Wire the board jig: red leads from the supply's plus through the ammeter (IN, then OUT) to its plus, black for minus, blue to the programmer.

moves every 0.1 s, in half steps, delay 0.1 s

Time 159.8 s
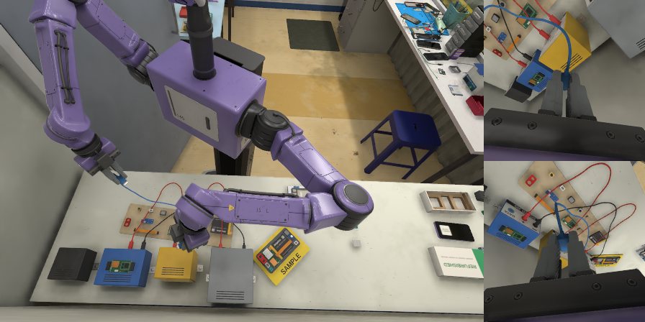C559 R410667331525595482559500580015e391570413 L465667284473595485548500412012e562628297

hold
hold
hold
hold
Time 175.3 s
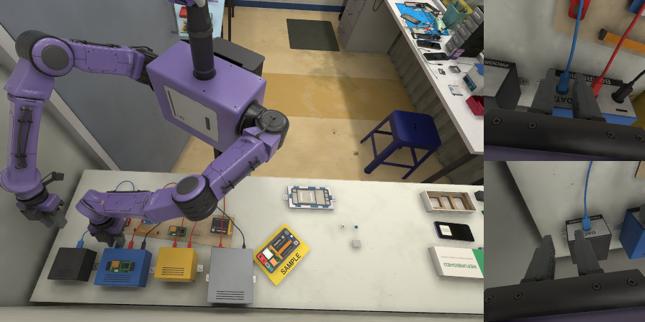C559 R353700305499595470600500497030e381594380 L396720295499595470600500497027e473636305

L500452525
L501434535e508458498
L503422541e510454497
L503414543
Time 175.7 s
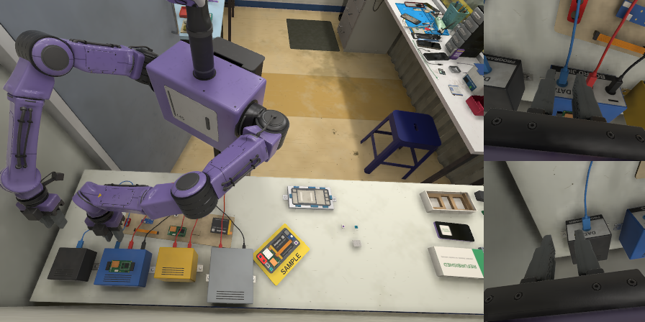C559 R353700305499595470600500497030e381594380 L396713299499595470600500497027e474631305

L503416543502500499500
L501430535
L501448527
L500470516
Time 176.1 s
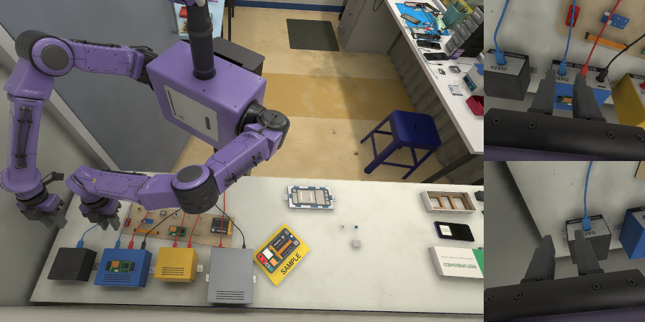C559 R353700305499595470600500497030e381594380 L396700305499595470600500497027e475623305

L500484508
hold
hold
hold
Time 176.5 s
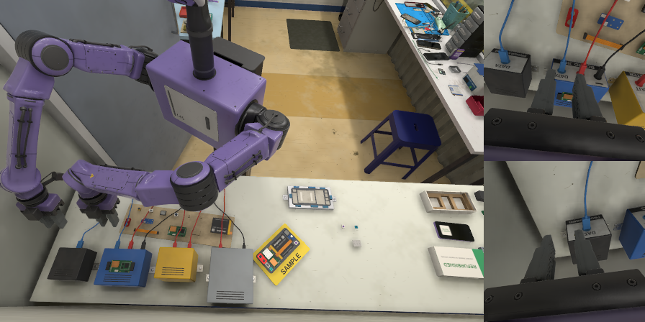C559 R353700305499595470600500497030e381594380 L396698306499595470600500497027e475621306

hold
hold
hold
hold
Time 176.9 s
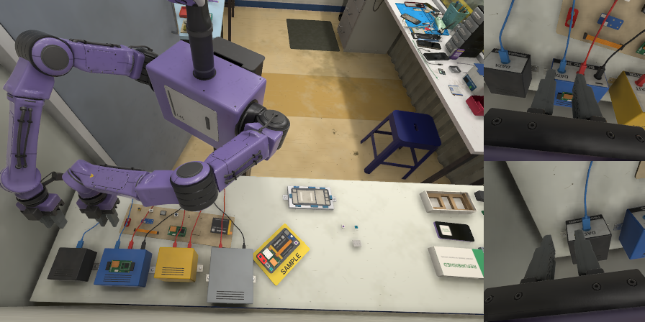C559 R353700305499595470600500497030e381594380 L396698306499595470600500497027e475621306

hold
hold
hold
hold
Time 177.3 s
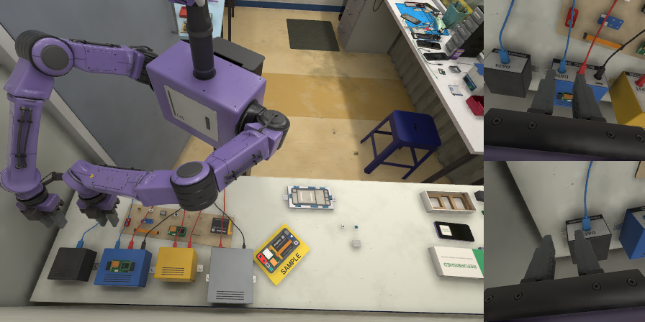C559 R353700305499595470600500497030e381594380 L396698306499595470600500497027e475621306

done
